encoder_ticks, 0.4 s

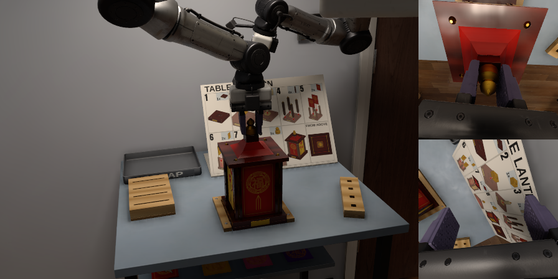R joints 11 44 -33 138 -151 102 32, 364 -240 337, 34 -3 -94, 32 -94 14, 94. L joints 79 12 -129 123 55 -64 -118, 267 40 243, 0 0 -100, -88 -48 0, 27. Torso joints 590. Base. Camera -89 939 593, 43 -82 -36, -89 -44 -6
2168,2549,1674,3616,327,3206,2408,94,2947,2189,575,3450,2672,1324,704,27,590,0,0,2048

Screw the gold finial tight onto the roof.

2168,2549,1675,3616,327,3206,2408,94,2947,2188,575,3450,2672,1324,704,39,590,0,0,2048
